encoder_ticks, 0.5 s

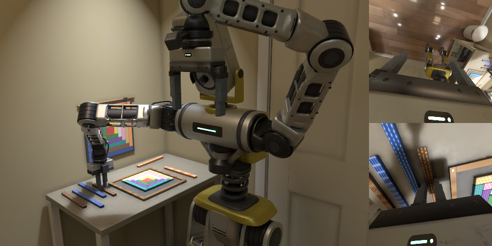R joints 97 42 122 91 -96 -53 -40, 127 -625 20, 0 0 -100, -100 0 0, 19. L joints 159 31 -124 85 -36 106 -137, 359 184 510, 0 0 -100, 0 -100 0, 110. Torso joints 470. Base. Camera 851 624 628, -70 -68 -22, -69 72 -3
3156,2528,3438,3085,956,1445,1595,19,3863,2405,634,3020,1640,3249,494,110,470,0,0,2048

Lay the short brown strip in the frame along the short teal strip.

3210,2510,3376,3174,981,1420,1600,0,3863,2405,635,3021,1641,3249,495,110,470,0,0,2048
